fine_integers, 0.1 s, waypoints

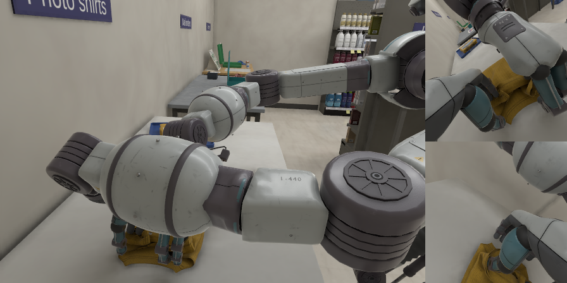R 750 283 47, 1 6 -100, 9 99 6, 52, tips 21 22 153, 30 94 154, 6 94 154. L 869 266 47, 0 7 -100, 10 99 7, 53, tips 21 -21 154, 30 -95 155, 6 -95 155. Base. Camera 643 790 494, 7 -93 -36, -100 -9 3
74959,28345,4707,1444,31250,992,5238,2145,2150,15324,2951,9412,15444,566,9445,15430,86892,26581,4725,-1538,-31334,-1130,5298,2143,-2120,15366,2985,-9453,15458,590,-9462,15475,0,0,0

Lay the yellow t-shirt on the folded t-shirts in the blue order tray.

75055,29668,4577,1447,31232,1115,5319,2123,2156,15337,2934,9485,15435,562,9529,15406,87067,27847,4640,-1534,-31334,-1251,5327,2131,-2135,15366,2994,-9476,15464,569,-9499,15451,20,-14,-2
